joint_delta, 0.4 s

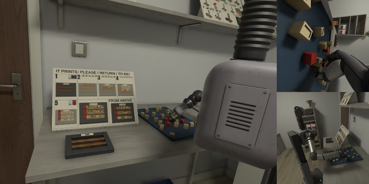R joints 137 131 51 93 -70 -76 -128, 324 -464 22, 60 -9 -79, 16 99 0, 18, tips 13 18 104, 13 60 105, 5 37 63, -8 34 56. Torso joints 821. Base. Camera 74 439 379, 46 -86 -23, -86 -49 10

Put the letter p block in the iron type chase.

R500500500500500500500491t500506500i500493500m500500500r500500500 B500500500
